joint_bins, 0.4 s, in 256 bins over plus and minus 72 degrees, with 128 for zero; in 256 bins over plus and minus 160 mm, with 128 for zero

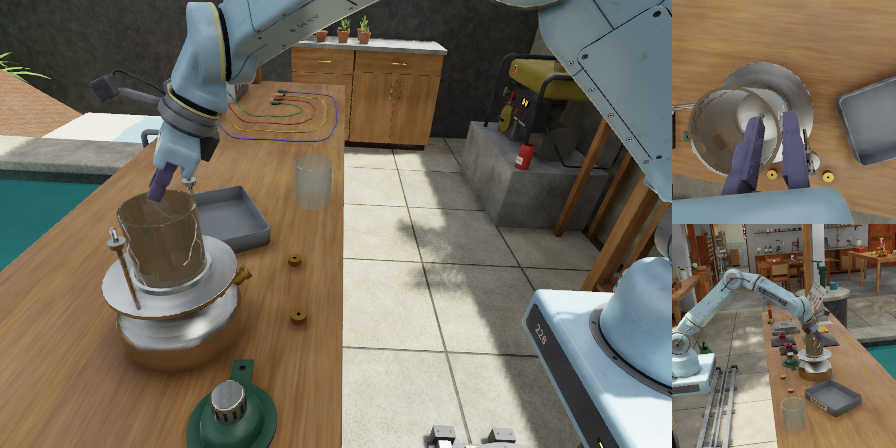R joints -5 45 -30 79 42 53 99, 736 -101 220, 49 16 -86, 32 -95 1, 19. Torso joints 577. Base. Camera 504 343 460, -1 -84 -55, -100 -2 5

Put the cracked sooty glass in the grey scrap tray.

128 129 129 130 131 125 127 56 128 128 128 128
